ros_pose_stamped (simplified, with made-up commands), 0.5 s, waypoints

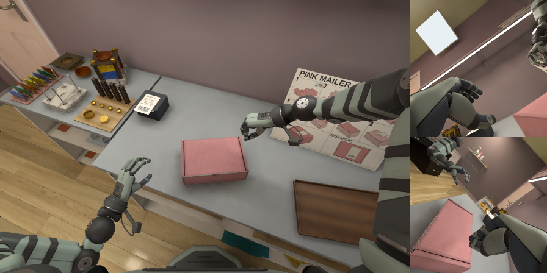R 501 -139 182, -3 22 -97, 30 93 21, 0, tips 11 34 104, 18 40 105, 3 41 104, -11 42 102. L 396 183 154, 75 -53 -41, -49 -3 -87, 45, tips 13 -11 104, 18 -68 106, 3 -68 105, -10 -68 102. Base. Head 0 54. Camera 127 1 710, 58 0 -81, 0 -100 0
right_pose: {position: {x: 0.5007, y: -0.1392, z: 0.1818}, orientation: {x: -0.147, y: -0.983, z: -0.109, w: 0.031}}
right_gripper: {position: 0.0000}
right_thumb: {thumb_x: 0.0113, thumb_y: 0.0335, thumb_z: 0.1041}
right_index: {index_x: 0.0183, index_y: 0.0401, index_z: 0.1048}
right_middle: {middle_x: 0.0031, middle_y: 0.0409, middle_z: 0.1044}
right_ring: {ring_x: -0.0108, ring_y: 0.0423, ring_z: 0.1024}
left_pose: {position: {x: 0.3962, y: 0.1827, z: 0.1538}, orientation: {x: -0.496, y: 0.677, z: -0.516, w: 0.172}}
left_gripper: {position: 0.0448}
left_thumb: {thumb_x: 0.0127, thumb_y: -0.0105, thumb_z: 0.1045}
left_index: {index_x: 0.0179, index_y: -0.0676, index_z: 0.1056}
left_middle: {middle_x: 0.0029, middle_y: -0.0683, middle_z: 0.1049}
left_ring: {ring_x: -0.0103, ring_y: -0.0683, ring_z: 0.1021}
base: {forward: 0.0000, left: 0.0000, turn_left: 0.000}
head: {pan: 0.000, tilt: 0.949}

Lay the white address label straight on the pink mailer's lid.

right_pose: {position: {x: 0.5004, y: -0.1394, z: 0.1820}, orientation: {x: -0.152, y: -0.982, z: -0.109, w: 0.033}}
right_thumb: {thumb_x: 0.0117, thumb_y: 0.0372, thumb_z: 0.1030}
right_index: {index_x: 0.0178, index_y: 0.0410, index_z: 0.1047}
right_middle: {middle_x: 0.0034, middle_y: 0.0409, middle_z: 0.1050}
right_ring: {ring_x: -0.0108, ring_y: 0.0424, ring_z: 0.1024}
left_pose: {position: {x: 0.3956, y: 0.1834, z: 0.1537}, orientation: {x: -0.496, y: 0.676, z: -0.516, w: 0.172}}
left_gripper: {position: 0.0451}
left_thumb: {thumb_x: 0.0127, thumb_y: -0.0099, thumb_z: 0.1046}
left_middle: {middle_x: 0.0029, middle_y: -0.0679, middle_z: 0.1050}
left_ring: {ring_x: -0.0103, ring_y: -0.0677, ring_z: 0.1021}
base: {forward: 0.0066, left: 0.0099, turn_left: -0.008}
head: {pan: -0.012, tilt: 0.947}
